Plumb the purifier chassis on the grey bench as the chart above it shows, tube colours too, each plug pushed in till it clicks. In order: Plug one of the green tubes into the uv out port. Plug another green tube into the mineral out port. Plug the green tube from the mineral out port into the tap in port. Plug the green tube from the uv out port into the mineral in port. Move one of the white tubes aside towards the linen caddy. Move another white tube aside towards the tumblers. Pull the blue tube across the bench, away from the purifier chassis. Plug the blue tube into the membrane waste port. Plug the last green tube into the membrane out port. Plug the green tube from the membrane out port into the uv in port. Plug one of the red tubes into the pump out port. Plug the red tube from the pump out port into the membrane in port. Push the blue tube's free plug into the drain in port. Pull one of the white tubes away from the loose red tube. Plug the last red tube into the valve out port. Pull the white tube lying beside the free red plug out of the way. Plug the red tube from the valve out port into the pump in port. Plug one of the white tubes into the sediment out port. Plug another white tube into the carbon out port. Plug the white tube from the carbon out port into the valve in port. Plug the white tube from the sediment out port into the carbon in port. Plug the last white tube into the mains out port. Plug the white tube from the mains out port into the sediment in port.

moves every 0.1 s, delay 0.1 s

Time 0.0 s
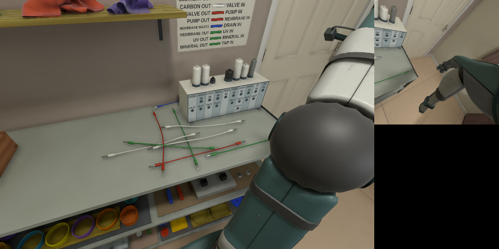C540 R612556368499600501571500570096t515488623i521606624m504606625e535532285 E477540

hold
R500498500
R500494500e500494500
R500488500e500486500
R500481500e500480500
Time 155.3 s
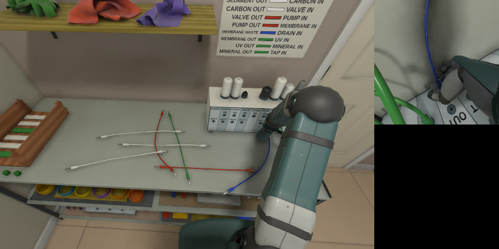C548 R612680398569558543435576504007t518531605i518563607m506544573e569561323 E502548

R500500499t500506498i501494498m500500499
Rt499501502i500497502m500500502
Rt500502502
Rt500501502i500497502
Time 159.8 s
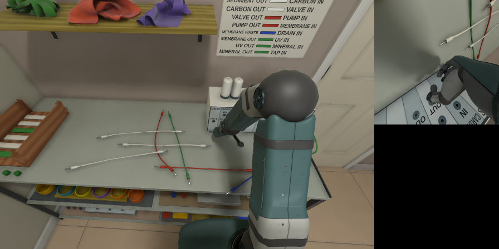C548 R547668396557555561422559520015t517526606i517569608m506543574e542546313 E502548

R438507498506497509500
R438507500506497510500
R439506503505498511500
R441506512505499512500
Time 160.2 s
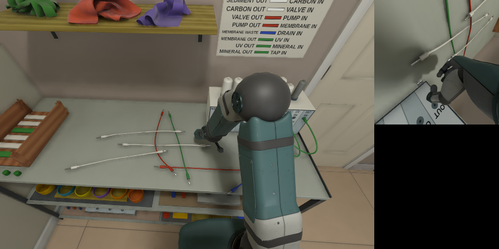C548 R523671396547557568414546522015t517526606i517569608m506543574e532548315 E502548

R445507523505501512500
R452507535504503512500
R459506544503504512500
R463506548503505512500
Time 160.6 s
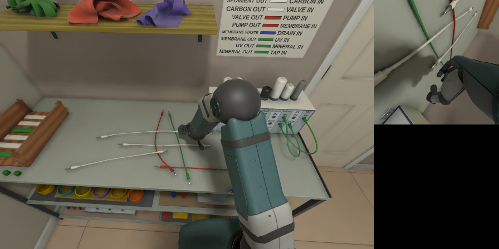C548 R502674407539560570408529526015t517526606i517569608m506543574e523555320 E502548

R463506549504505512500
R463506549504505513500
R465506547503505512500
R469505543503505511500
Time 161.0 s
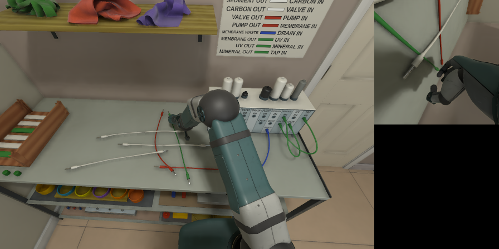C548 R487676427534563570407511535015t517526606i517569608m506543574e517568329 E502548

R472505538502504510500
R479504529502503508500
R486502520502502505500
R492501511501501503500
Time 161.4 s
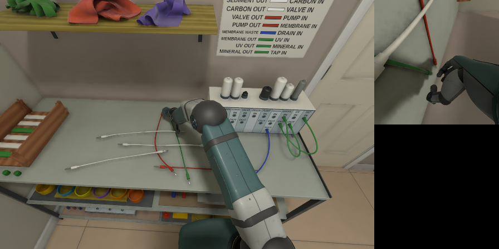C548 R476678441529566569408499540015t517526606i517569608m506543574e513581335 E502548

R496500505
hold
R500500500501500500500
hold
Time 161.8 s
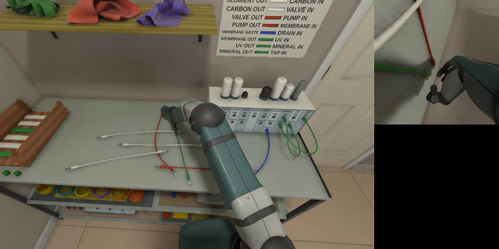C548 R475678444528566570408497540015t517526606i517569608m506543574e512584336 E502548

hold
R497505499496500498500
R495510498492499497500
R495513498492499497500
